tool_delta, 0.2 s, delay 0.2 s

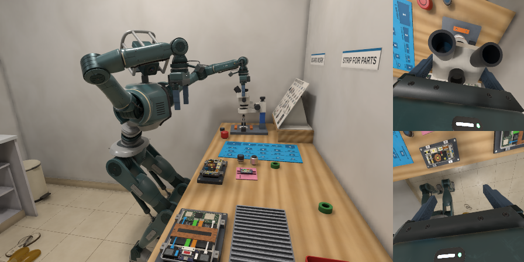R -64 152 882, 0 100 0, -22 0 -98, 110. L 311 216 1557, 3 100 -1, 21 0 98, 102. Base. Camera 484, -1 29 96, 100 5 0

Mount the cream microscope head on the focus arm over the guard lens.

R499501500500500500500 L506497509499499498490 B500500500
